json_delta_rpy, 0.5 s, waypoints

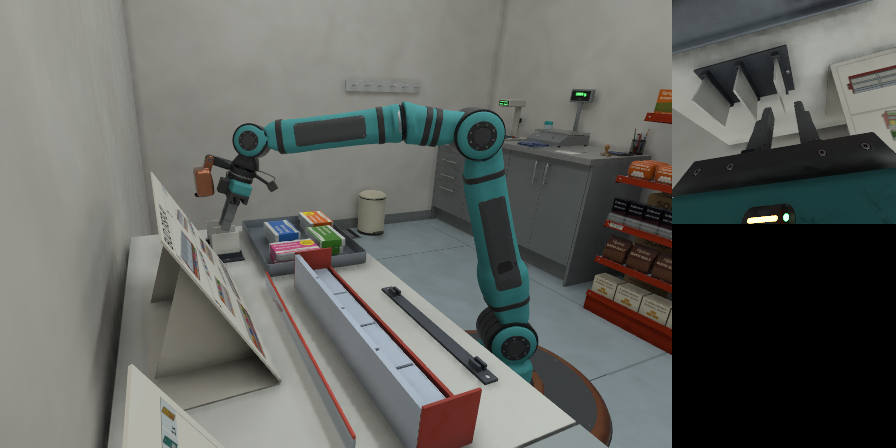R 647 -539 102, 33 -13 -93, 36 93 0, 30. Base. Camera 1144 365 455, -67 -67 -33, -72 70 3

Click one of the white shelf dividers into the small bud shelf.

{"arm": {"position": {"x": 1.8, "y": 1.2, "z": -39.4}}, "base": {"forward": 0.0, "left": 0.3, "turn_left": 0.0}}
